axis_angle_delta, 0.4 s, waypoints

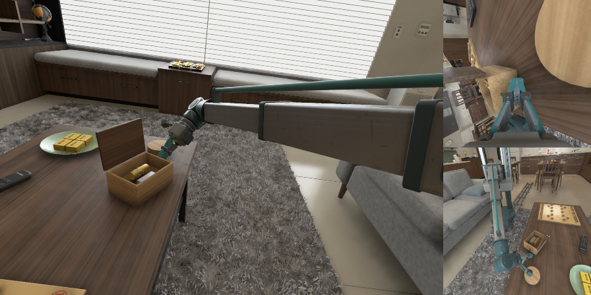R 887 342 33, -46 64 -61, 41 -46 -79, 0. Base. Camera 184 367 441, 85 -29 -45, -26 -96 12

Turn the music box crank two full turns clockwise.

position: -2.9 -3.3 -0.7; rotation: -0.84 -0.48 -0.26 0.1; gripper: 0.0
base: 0.0 0.0 0.0
